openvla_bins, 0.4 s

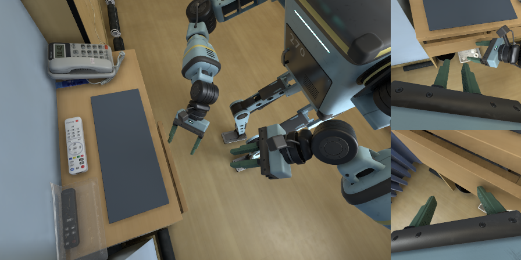R -50 55 704, -38 85 38, -89 -44 10, 82. L 104 72 493, -74 25 62, 10 -88 46, 25. Base. Camera 721, 14 -45 -88

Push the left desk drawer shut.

123 129 127 128 128 128 191 128 128 128 128 128 128 57 128 128 128
